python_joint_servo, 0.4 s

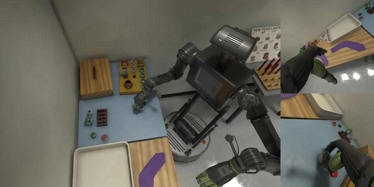R joints -12 13 6 128 15 -79 1, 374 -260 50, 0 0 -100, 100 5 0, 46, tips 15 14 124, 23 76 125, 6 74 125, -10 40 66, -22 39 59. L joints 47 69 -16 117 78 -91 17, 435 338 343, -1 1 -100, -96 29 1, 96, tips 15 12 123, 21 -106 124, 4 -106 125, -13 -107 122, -28 -104 102. Torso joints 460. Base. Camera 773 257 1236, -33 -43 -84, -80 60 0
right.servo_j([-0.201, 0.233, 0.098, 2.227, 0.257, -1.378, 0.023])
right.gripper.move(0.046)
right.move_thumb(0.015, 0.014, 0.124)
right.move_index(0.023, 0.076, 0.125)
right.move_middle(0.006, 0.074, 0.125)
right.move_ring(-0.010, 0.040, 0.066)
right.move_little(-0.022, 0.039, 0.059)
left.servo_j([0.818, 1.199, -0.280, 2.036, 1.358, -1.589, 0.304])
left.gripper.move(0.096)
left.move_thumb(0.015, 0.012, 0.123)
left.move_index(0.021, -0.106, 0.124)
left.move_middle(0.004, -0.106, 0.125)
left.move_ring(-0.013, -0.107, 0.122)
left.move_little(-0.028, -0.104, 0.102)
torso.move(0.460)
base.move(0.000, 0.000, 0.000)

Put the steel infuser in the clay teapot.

right.servo_j([-0.189, 0.238, 0.101, 2.240, 0.263, -1.403, 0.027])
right.gripper.move(0.029)
right.move_thumb(0.016, 0.031, 0.122)
right.move_index(0.023, 0.066, 0.124)
right.move_middle(0.006, 0.065, 0.123)
right.move_ring(-0.010, 0.040, 0.061)
right.move_little(-0.020, 0.039, 0.055)
